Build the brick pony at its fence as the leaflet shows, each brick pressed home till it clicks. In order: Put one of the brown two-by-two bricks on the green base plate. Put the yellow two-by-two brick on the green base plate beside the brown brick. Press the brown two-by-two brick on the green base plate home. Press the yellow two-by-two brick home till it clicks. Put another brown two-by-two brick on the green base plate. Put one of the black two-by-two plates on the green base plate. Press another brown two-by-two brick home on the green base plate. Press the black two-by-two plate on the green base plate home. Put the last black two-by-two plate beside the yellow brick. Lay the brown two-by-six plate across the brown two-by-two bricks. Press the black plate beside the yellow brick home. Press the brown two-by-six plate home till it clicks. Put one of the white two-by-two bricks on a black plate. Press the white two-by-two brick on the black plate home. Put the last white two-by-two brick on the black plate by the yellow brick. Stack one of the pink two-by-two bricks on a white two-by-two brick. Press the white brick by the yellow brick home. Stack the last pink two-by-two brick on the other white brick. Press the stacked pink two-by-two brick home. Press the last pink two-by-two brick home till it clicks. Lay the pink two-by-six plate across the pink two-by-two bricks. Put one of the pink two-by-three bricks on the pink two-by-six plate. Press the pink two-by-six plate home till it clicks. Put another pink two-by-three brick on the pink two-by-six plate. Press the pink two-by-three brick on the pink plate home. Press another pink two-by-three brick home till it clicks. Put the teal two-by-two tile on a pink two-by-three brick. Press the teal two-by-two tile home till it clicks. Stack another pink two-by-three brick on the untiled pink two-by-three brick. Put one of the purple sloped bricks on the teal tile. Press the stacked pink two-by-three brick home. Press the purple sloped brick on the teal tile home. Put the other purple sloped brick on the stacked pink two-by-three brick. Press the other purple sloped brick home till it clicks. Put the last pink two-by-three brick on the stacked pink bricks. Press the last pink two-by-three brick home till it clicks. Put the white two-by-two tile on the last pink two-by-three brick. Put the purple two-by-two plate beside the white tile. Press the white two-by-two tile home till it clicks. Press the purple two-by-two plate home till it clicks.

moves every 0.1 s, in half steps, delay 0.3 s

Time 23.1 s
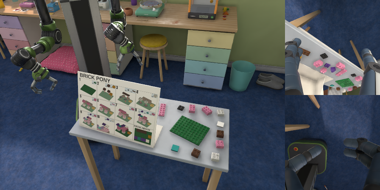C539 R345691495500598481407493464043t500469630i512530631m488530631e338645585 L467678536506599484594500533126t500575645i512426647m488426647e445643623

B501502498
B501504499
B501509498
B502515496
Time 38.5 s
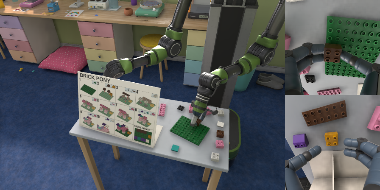C539 R439699480500600500595500470043t500469630i512529631m488529631e527639523 L557705440501600503441503419027t500522629i512478630m488478630e640642498

L502512501
hold
hold
Lt500496499
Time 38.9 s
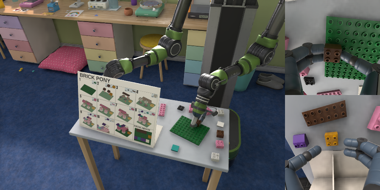C539 R439699480500600500595500470043t500469630i512529631m488530631e527639523 L557707440501600503441503419027t500522629i512478630m488478630e640642498

hold
hold
R500506500 L503504502t500498499i500503499m500503499
R499518502 L503500502t500499500i500501500m500500501
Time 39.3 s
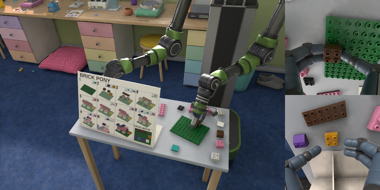C539 R439699480500600500595500470043t500469630i512530631m488530631e527639523 L557707440501600503441503419027t500522628i512478630m488478630e640642498

R499530502499498502500 Lt500501500i500499500m500499500
R499536502 L502496501t500502500i500497500m500497500
R501534503 L503484502t500503500i500497500m500497500
R502530501t500505500i500496500m500496500 L503470502t500500501i500500501m500501500
